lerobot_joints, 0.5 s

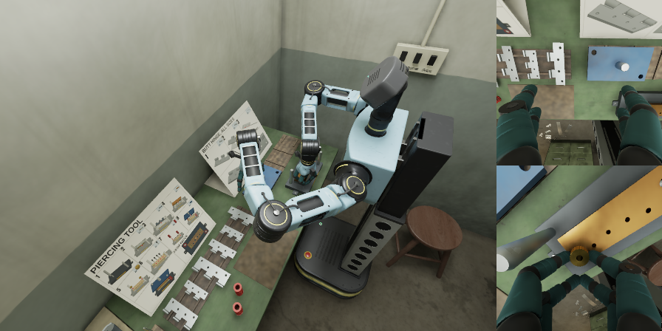R joints 90 9 -103 121 -96 79 58, 258 33 68, -1 0 -100, -57 -82 0, 21, tips 18 -18 130, 19 19 131, -19 7 127, -19 -5 126. L joints 112 61 -99 114 -76 95 -37, 424 237 221, 0 0 -100, 0 -100 0, 112, tips 19 66 131, 19 -66 131, -19 -66 131, -19 66 131. Torso joints 649. Base. Camera 84 742 1002, 37 -54 -75, -87 -49 -8
{"right_j1.pos": 90.4, "right_j2.pos": 9.3, "right_j3.pos": -103.2, "right_j4.pos": 121.5, "right_j5.pos": -96.5, "right_j6.pos": 78.6, "right_j7.pos": 57.6, "right_grip.pos": 18, "right_thumb_x.pos": 18.2, "right_thumb_y.pos": -17.8, "right_thumb_z.pos": 130.4, "right_index_x.pos": 18.6, "right_index_y.pos": 18.9, "right_index_z.pos": 131.4, "right_middle_x.pos": -18.6, "right_middle_y.pos": 6.7, "right_middle_z.pos": 126.6, "right_ring_x.pos": -18.6, "right_ring_y.pos": -5.2, "right_ring_z.pos": 126.3, "left_j1.pos": 111.9, "left_j2.pos": 60.8, "left_j3.pos": -99.4, "left_j4.pos": 114.5, "left_j5.pos": -76.4, "left_j6.pos": 94.6, "left_j7.pos": -36.7, "left_grip.pos": 100, "left_thumb_x.pos": 18.6, "left_thumb_y.pos": 66.1, "left_thumb_z.pos": 131.0, "left_index_x.pos": 18.6, "left_index_y.pos": -66.1, "left_index_z.pos": 131.0, "left_middle_x.pos": -18.6, "left_middle_y.pos": -66.1, "left_middle_z.pos": 131.0, "left_ring_x.pos": -18.6, "left_ring_y.pos": 66.1, "left_ring_z.pos": 131.0, "t1.pos": 648.9, "forward.pos": 0.0, "left.pos": 0.0, "turn_left.pos": 0.0}

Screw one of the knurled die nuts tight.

{"right_j1.pos": 93.1, "right_j2.pos": 12.4, "right_j3.pos": -105.3, "right_j4.pos": 125.4, "right_j5.pos": -96.3, "right_j6.pos": 76.5, "right_j7.pos": -1.6, "right_grip.pos": 29, "right_thumb_x.pos": 18.0, "right_thumb_y.pos": -23.2, "right_thumb_z.pos": 131.4, "right_index_x.pos": 18.6, "right_index_y.pos": 24.2, "right_index_z.pos": 130.6, "right_middle_x.pos": -18.6, "right_middle_y.pos": 21.6, "right_middle_z.pos": 131.0, "right_ring_x.pos": -18.6, "right_ring_y.pos": -21.8, "right_ring_z.pos": 130.6, "left_j1.pos": 111.9, "left_j2.pos": 60.8, "left_j3.pos": -99.4, "left_j4.pos": 114.5, "left_j5.pos": -76.4, "left_j6.pos": 94.6, "left_j7.pos": -36.7, "left_grip.pos": 100, "left_thumb_x.pos": 18.6, "left_thumb_y.pos": 66.1, "left_thumb_z.pos": 131.0, "left_index_x.pos": 18.6, "left_index_y.pos": -66.1, "left_index_z.pos": 131.0, "left_middle_x.pos": -18.6, "left_middle_y.pos": -66.1, "left_middle_z.pos": 131.0, "left_ring_x.pos": -18.6, "left_ring_y.pos": 66.1, "left_ring_z.pos": 131.0, "t1.pos": 649.0, "forward.pos": -0.2, "left.pos": 0.2, "turn_left.pos": 0.0}
